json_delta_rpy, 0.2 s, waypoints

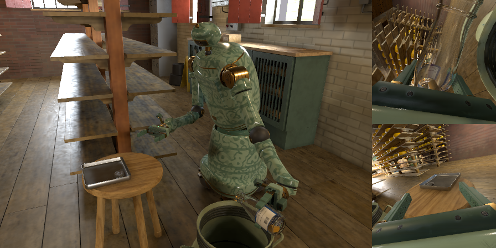R 613 86 601, 81 59 0, 59 -81 0, 110. L 417 801 579, 90 42 -8, -8 -2 -100, 71. Camera 914 1378 1180, -35 -87 -36, -93 37 0

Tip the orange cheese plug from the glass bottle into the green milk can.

{"right": {"position": {"x": -0.2, "y": -0.2, "z": 0.3}}, "left": {"position": {"x": 6.0, "y": -0.3, "z": -6.5}, "rotation": {"roll": 7.4, "pitch": 11.6, "yaw": -1.3}, "grip": 0.55}}
